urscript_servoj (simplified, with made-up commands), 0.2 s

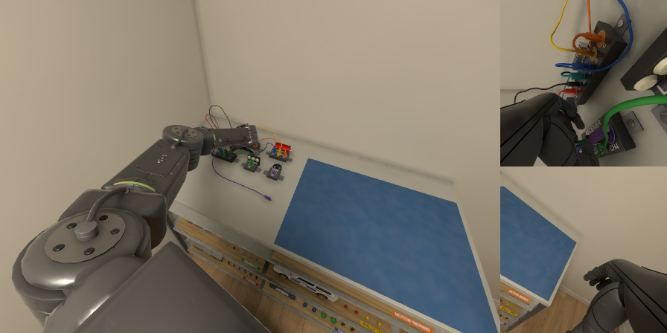R joints 117 113 -93 133 85 -78 20, 344 -419 310, 1 0 -100, 100 1 1, 81, tips 13 -10 103, 18 89 104, 3 90 105, -11 90 102, -24 88 86. L joints 70 42 -96 49 39 -68 49, 589 520 49, -37 48 -80, -83 -56 5, 10, tips 14 -24 90, 15 -55 92, 6 -37 62, -8 -34 55, -18 -32 50. Torso joints 801. Base. Head 37 46. Camera 118 48 622, 56 42 -72, 60 -80 0
right: servoj([2.0477, 1.9778, -1.6176, 2.3223, 1.4827, -1.3699, 0.3449])
right: rq_move(0)
right: set_thumb([0.013, -0.010, 0.103])
right: set_index([0.018, 0.089, 0.104])
right: set_middle([0.003, 0.090, 0.105])
right: set_ring([-0.011, 0.090, 0.102])
right: set_little([-0.024, 0.088, 0.086])
left: servoj([1.2197, 0.7389, -1.6723, 0.8581, 0.6754, -1.1858, 0.8637])
left: rq_move(225)
left: set_thumb([0.014, -0.024, 0.090])
left: set_index([0.015, -0.055, 0.092])
left: set_middle([0.006, -0.037, 0.062])
left: set_ring([-0.008, -0.034, 0.055])
left: set_little([-0.018, -0.032, 0.050])
set_torso([0.801])
set_base([0.000, 0.000, 0.0000])
set_head([0.6379, 0.7987])

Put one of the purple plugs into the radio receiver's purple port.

left: servoj([1.2168, 0.5858, -1.6057, 0.5418, 0.7907, -1.2236, 0.7856])
left: rq_move(226)
left: set_index([0.015, -0.055, 0.091])
left: set_little([-0.017, -0.032, 0.049])
set_base([0.000, 0.000, 0.0001])
